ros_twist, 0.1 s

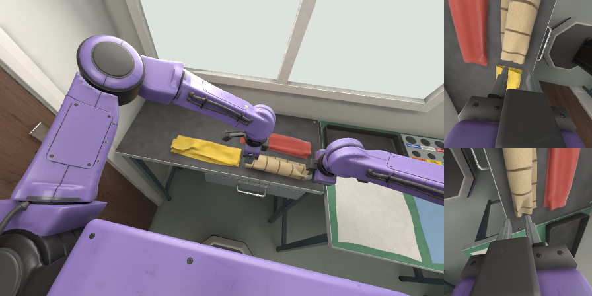R 435 -230 897, 26 -1 -97, 97 -1 26, 30. L 464 -15 896, 10 1 -100, -100 1 -10, 40. Base. Head 12 58. Camera 117 14 1477, 52 11 -85, 21 -98 0

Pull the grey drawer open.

right_twist: {linear: {x: -0.086, y: 0.150, z: -0.051}, angular: {x: 0.01, y: -0.47, z: 0.00}}
right_gripper: {position: 0.030}
left_twist: {linear: {x: 0.000, y: 0.000, z: 0.000}, angular: {x: 0.00, y: 0.00, z: 0.00}}
left_gripper: {position: 0.040}
cmd_vel: {linear: {x: 0.000, y: 0.000}, angular: {z: 0.01}}
head: {pan: 0.00, tilt: 0.00}
